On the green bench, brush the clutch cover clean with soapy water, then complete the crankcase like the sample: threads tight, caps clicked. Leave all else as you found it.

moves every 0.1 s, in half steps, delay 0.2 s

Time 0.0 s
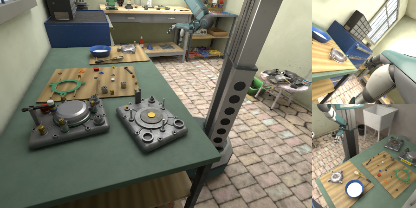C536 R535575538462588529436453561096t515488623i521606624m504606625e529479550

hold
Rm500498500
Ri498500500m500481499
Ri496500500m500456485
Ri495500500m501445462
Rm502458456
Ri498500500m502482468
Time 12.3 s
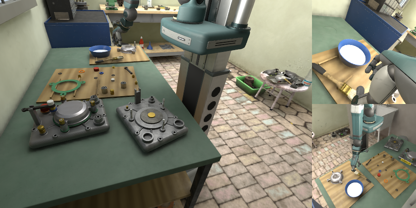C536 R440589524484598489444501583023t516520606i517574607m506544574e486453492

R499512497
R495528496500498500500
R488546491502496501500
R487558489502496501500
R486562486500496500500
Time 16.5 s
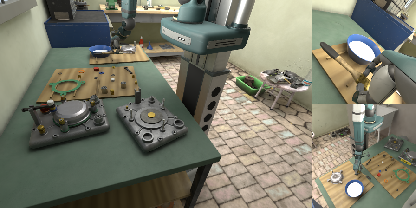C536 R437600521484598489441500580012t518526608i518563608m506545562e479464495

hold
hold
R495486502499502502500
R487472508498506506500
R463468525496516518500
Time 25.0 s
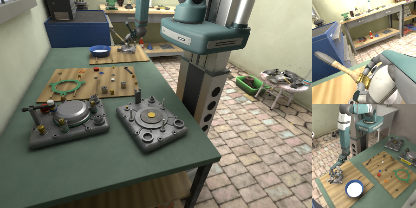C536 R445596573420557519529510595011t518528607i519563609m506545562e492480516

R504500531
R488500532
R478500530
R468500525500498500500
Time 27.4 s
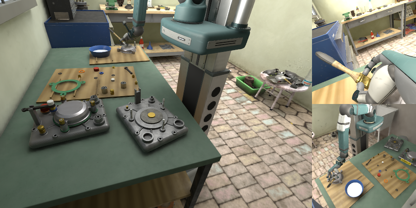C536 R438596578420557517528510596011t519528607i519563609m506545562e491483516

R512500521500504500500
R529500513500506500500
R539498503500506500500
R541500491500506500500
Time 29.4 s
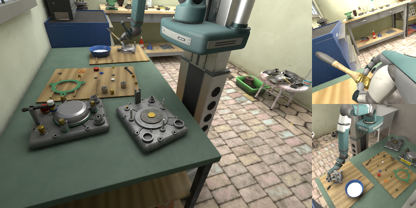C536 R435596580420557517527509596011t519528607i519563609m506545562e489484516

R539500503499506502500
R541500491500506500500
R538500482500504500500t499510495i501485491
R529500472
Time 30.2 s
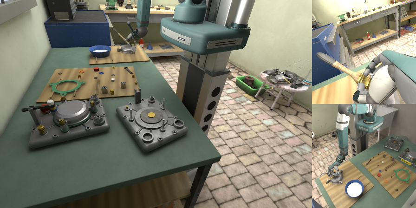C536 R448596577421557521532510594011t518528607i517563609m506545562e494481518

R462500499500494500500
R458500510500494500500
R465500515500496500500
R475500521
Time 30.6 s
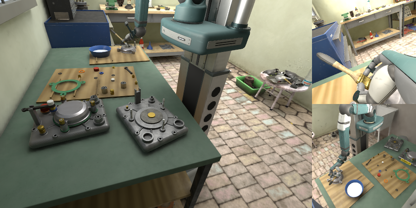C536 R442596574420557518528510595011t518528608i517563609m506545562e491481516

R489500526
R506500524500504500500
R519500518
R516498508500504500500
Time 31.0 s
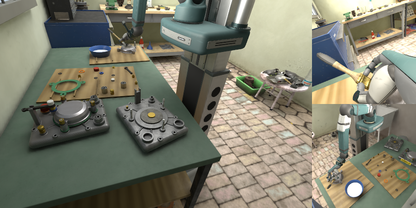C536 R438596579420557517528509596011t518528608i517563609m506545562e490483516

R508498503
R502500501
hold
R503500499
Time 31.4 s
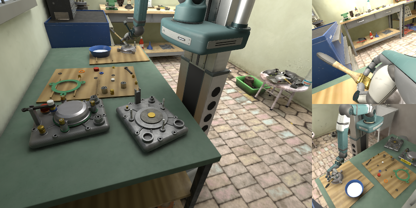C536 R440596581420557519529510595011t518528608i517563609m506545562e492483517

R515500495500502500500
R526500488
R525500479
R513496475
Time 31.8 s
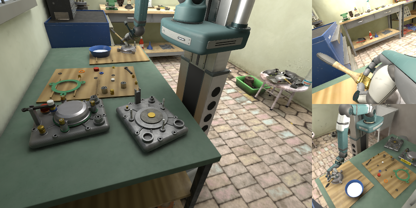C536 R442596580420557519530510595011t518528608i517563609m506545562e492483517

R502484482
R496470492
R489452502500498500500
R482440508
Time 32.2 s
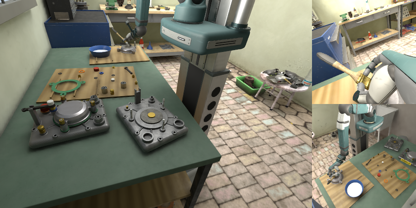C536 R445594576420557520530510595011t518528608i517563609m506545562e493480517

R478440509500498500500
R476452508500498500500
R483472507500498500500
R493490502
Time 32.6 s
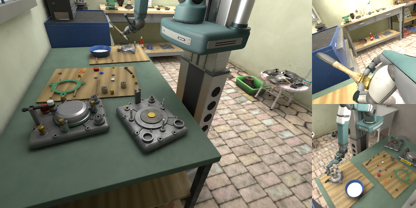C536 R441583577420557518529510595011t518528608i517563609m506545562e494472513

hold
hold
Rt499510494i503485491
R500500500
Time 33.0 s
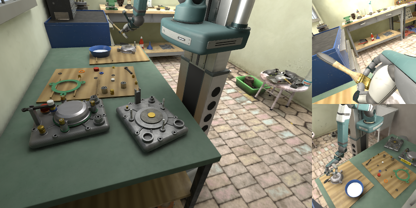C536 R440581578420557518528510595011t518528608i517563609m506545562e494469512

R493500495502498501500
R482500485504494501500
R463500466508490503500
R441500445511484504500
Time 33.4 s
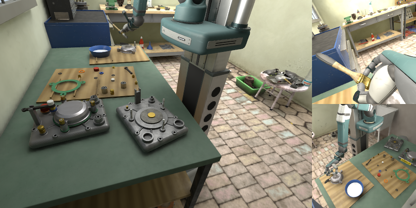C536 R439581577420557518528509596011t517528607i517563609m506545562e494469512

R425500431513480505500
R418500426515478505500
R417500423517476506500
R417500423517476506500
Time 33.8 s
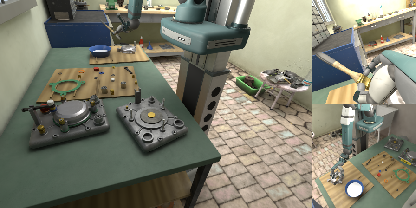C536 R427581566417554512516502599011t517528607i517563609m506545562e487471509

R419504424514478507500
R423512425514478507500
R440526442511484506500
R463544467507490505500
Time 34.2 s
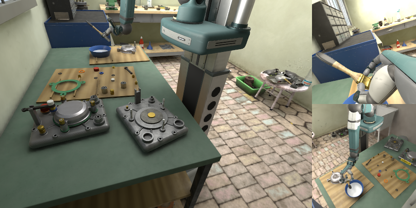C536 R410581551413549505500491600011t517528607i517563609m506545562e478476503

R483556488
R494562498
R499560502
R502556501
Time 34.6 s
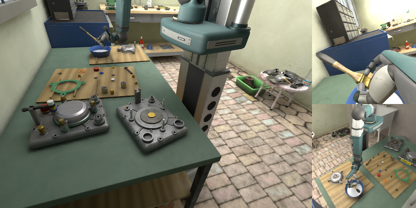C536 R403590545412547501494486599011t517528607i517563609m506545562e472486501

R503540499
R502520494
R503504492
R503500492
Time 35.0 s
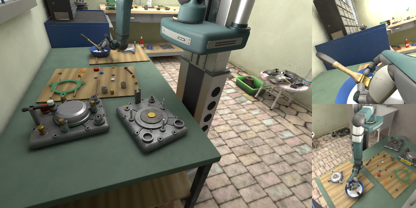C536 R403600544412547501494486599011t517528607i517563609m506545562e470497502

hold
R499500502
R498500506
R499498508
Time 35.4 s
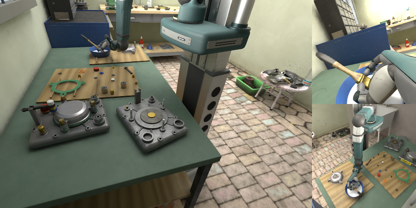C536 R403601543412547501494487599011t517528607i517563609m506545562e470497502

R500488506
R499468502
R500452500
R501442496
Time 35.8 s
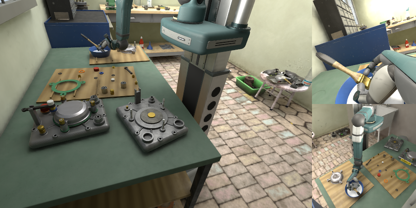C536 R403599545412547501494486599011t517528607i518563609m506545562e470497502

R501444496
R499452496
R499468497
R499484497
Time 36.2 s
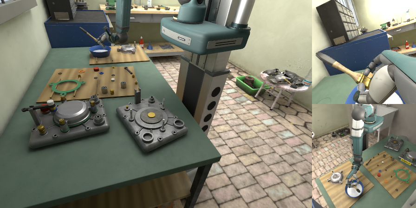C536 R403588544412547501494486599011t517528607i518563609m506545562e471487501

hold
hold
hold
Rt498510495i503484491
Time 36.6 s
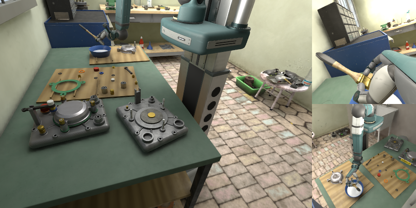C536 R403585544412547501494487599011t517528607i518563609m506545562e472483500

R502498501
R506490506500502500500
R518482515497504501500
R542482536494512504500
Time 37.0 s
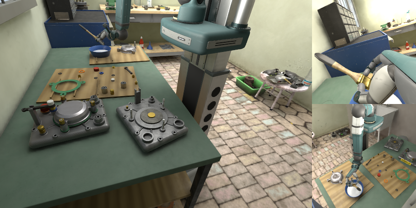C536 R403585544412547501494487599011t516528608i517563609m506545562e472482500

R564490557494518506500
R577496570493522508500
R582498574490524509500
R584498575490524509500
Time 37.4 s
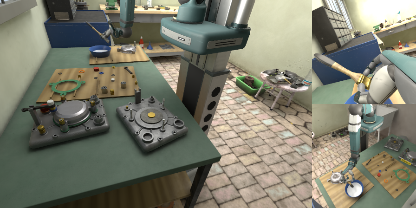C536 R413582553411544508504490599011t516528608i518563609m506545562e476479503

R584498573492524510500
R584498573492524510500
R580498567493522508500
R564498553495518507500
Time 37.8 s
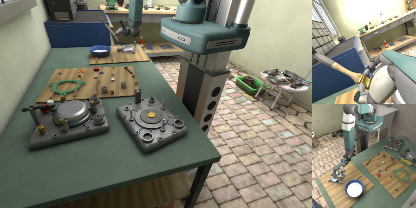C536 R430581568410539520521497598011t516527608i518563609m506545562e485479511

R545498535498512506500
R523500519499506502500
hold
hold
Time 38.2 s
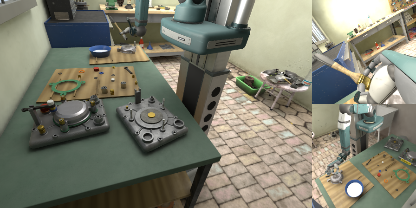C536 R441581578411535529532502595011t516527608i518563609m506545562e491479516

hold
R500510500
R501524498
R501538498
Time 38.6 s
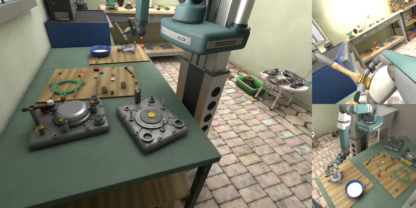C536 R442581578411536529532501595011t516527608i518563609m506545562e492480516

R501546498498500499500
R500540500
R500530500
R503520499t500510494
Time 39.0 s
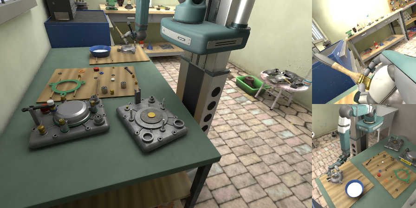C536 R442589578411536529532502595011t516527608i518563609m506545562e491486518

R503514499
hold
R500502500
hold
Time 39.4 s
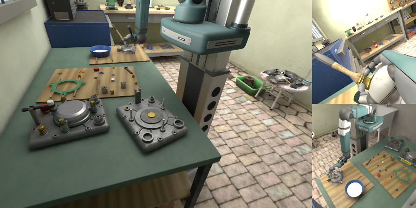C536 R442593578411536529532502595011t516527608i518563609m506545562e490490519

hold
R514502497500502500500
R525506494500504500500
R531504503500506500500
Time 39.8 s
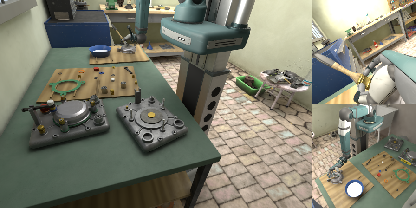C536 R442593578411536529532502595011t516527608i518563609m506545562e490490519

R524502515500506500500
R502500524
R480502525500500500500
R465500519500496500500
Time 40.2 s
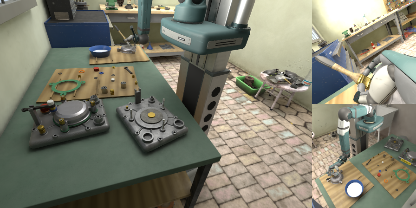C536 R447594579412536532535502594011t516527608i518563609m506545562e493491520

R460500511500496500500
R460500498500494500500
R464500489500494500500
R473500480502494501500
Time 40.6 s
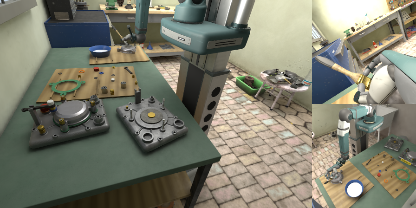C536 R440594583412536530533503594011t516527608i518563609m506545562e491492519

R485500471
R501500467500496500500
R513498469
R525500473500502500500
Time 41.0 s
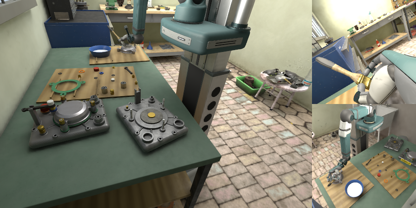C536 R436594578410536526529502596011t516527608i518563609m506545562e488493518

R535502479
R540500489500506500500
R540500500500506500500
R534500512499506502500
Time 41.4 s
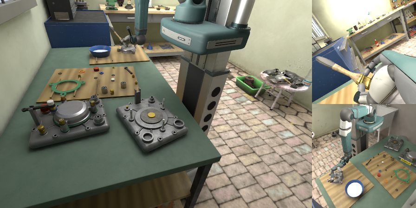C536 R441594573411536527530502595011t516527608i518563609m506545562e489491518

R526500522499506502500
R513500528500504500500
R499500532500502500500
R487500531
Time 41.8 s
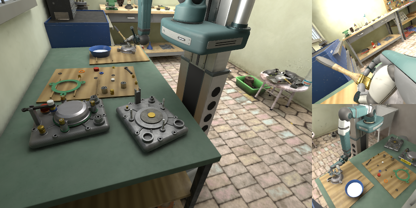C536 R448594576412536532535503594011t516527608i518563609m506545562e492490520

R475500529
R465500519500496500500
R460500511500494500500
R460500498502494501500
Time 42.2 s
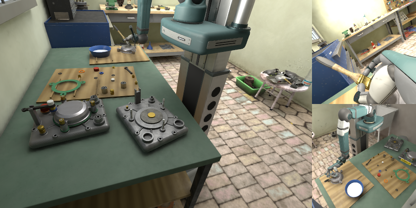C536 R444594582412536532535503594011t516527608i518563609m506545562e492491520

R464500487500494500500
R474500478500494500500
R485500476
R505500485t501510494
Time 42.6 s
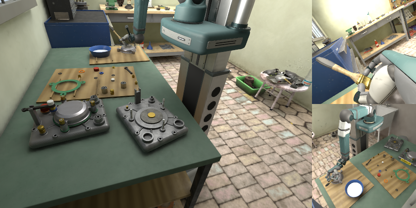C536 R436594581411536528531503595011t516527608i518563609m506545562e489493519

R522498497500502500500
R534500500500504500500
R538500495500506500500
R539500491
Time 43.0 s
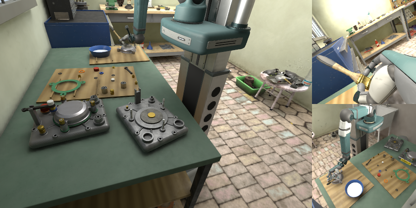C536 R438594579411536528531502595011t517527608i518563609m506545562e489492518

R538500490500504500500
R523502489
R503502491
R482500498500498500500
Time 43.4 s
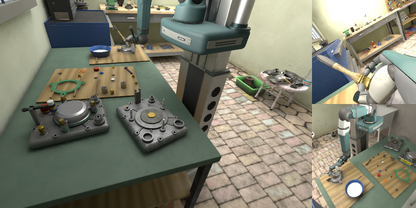C536 R446594577412536531534502594012t517527608i518563609m506545562e492491519

R468500507500496500500
R460500511500496500500
R462500512500496500500
R468500512500496500500
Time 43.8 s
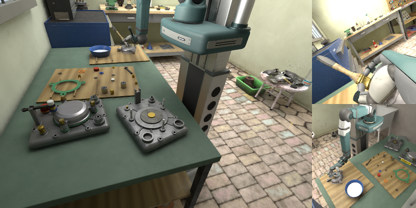C536 R442594577411536529532502595012t517527608i518563609m506545562e491491519

R476500513
R493500519502500501500
R512500521502504501500
R528500516500506500500
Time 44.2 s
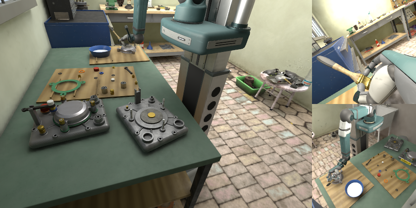C536 R436594580411536527530502595012t517527608i518563609m506545562e489492518

R538500507500506500500
R542498496500506500500
R539500486500506500500
R532500477
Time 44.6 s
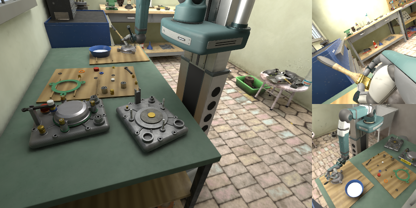C536 R442594582412536531534502594012t517527608i518563609m506545562e491493519

R523502472
R507500469500498500500
R494500470499496502500
R479500475499494502500
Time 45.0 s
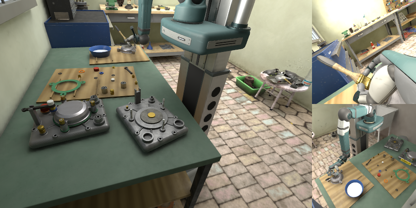C536 R448594578413536532535502594012t517527608i518563609m506545562e493491520

R466500481500494500500
R458500491500492500500
R457500502500494500500
R459500513500496500500
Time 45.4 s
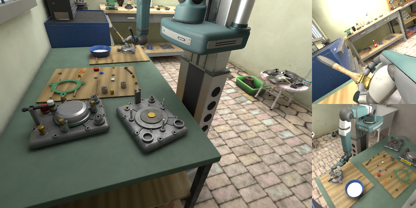C536 R443594573411536528531502595012t517527608i518563609m506545562e490490519

R467500522500498500500
R479500529
R493500531500502500500
R508500531500504500500
